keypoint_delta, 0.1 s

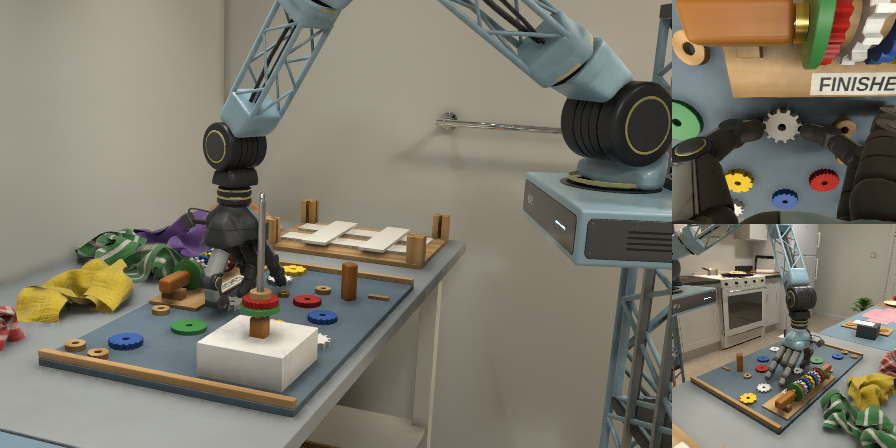R -164 442 1332, 0 100 0, 40 0 92, 44, tips 0 -37 158, 30 121 160, 0 30 160, -30 124 157. Camera 1243, 1 22 98, 100 -4 0

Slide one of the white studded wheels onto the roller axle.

R500499500506499515493499485t500503500i500498502m500496498r500493506
